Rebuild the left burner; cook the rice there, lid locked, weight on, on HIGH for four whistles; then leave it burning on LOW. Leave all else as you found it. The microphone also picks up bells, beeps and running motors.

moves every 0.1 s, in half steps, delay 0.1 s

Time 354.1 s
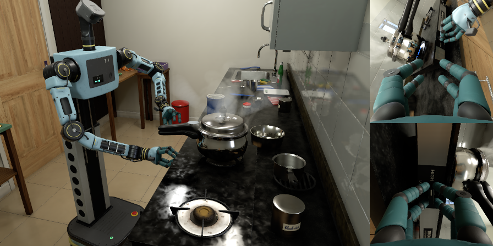C522 R486665548597500474502400507005t518489631i519510630m481510630r481489631e369627543 L484644604538526411448585503030t519523631i519477631m481477631r481523631e448595719

Ri502474484m502482491r502525487
Ri502474484m502482491r502525487
Ri502474484m502482491r502525487
Ri502474484m502482491r502525487
Rt499510496i502474484m502482491r502525487
Ri502474484m503482491r502525487
Ri502474484m503482491r502525487
Ri502474484m503482491r502525487
Ri502474484m502482491r502525487
Ri502474484m502482491r502525487
Ri502474484m502482491r502525487
Ri502474484m502482491r502525487
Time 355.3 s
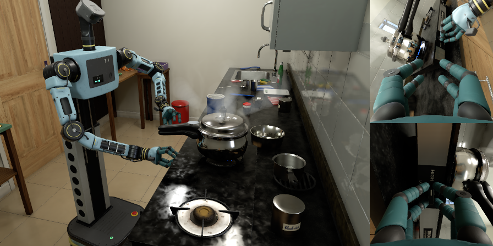C522 R486665548597500474502400507005t518489631i519510630m481510630r481489631e369627543 L484644604538526411448585503030t519523631i519477631m481477631r481523631e448595719

Ri502474484m502482491r502525487
Ri502474484m502482491r502525487
Ri502474484m502482491r502525487
Ri502474484m502482491r502525486
Rt500510496i502474484m502482491r502525486
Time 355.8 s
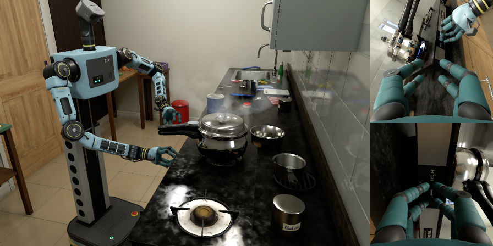C522 R486665548597500474502400507005t518489631i519510630m481510630r481489631e369627543 L484644604538526411448585503030t519523631i519477631m481477631r481523631e448595719

Ri502474484m502482491r502525487
Ri502474484m502482491r502525487
Ri502474484m502482491r502525487
Ri502474484m502482491r502525487
Ri502474484m502482491r502525487
